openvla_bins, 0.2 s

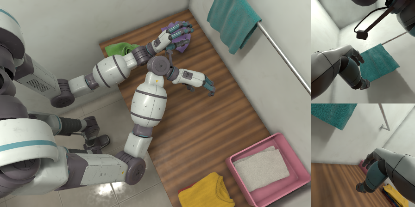R 213 -64 1034, 44 44 78, 83 12 -54, 70, tips 21 13 153, 30 103 155, 6 103 155. L 149 -316 1028, 96 -26 13, -4 34 94, 70, tips 21 -13 153, 30 -103 155, 6 -103 154. Base. Camera 1148, 0 -33 -94

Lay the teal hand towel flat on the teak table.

128 121 126 128 134 109 150 128 128 128 128 128 128 128 128 128 130 126 128 128 130 127 150 128 128 128 128 128 128 128 128 128 128 128 128
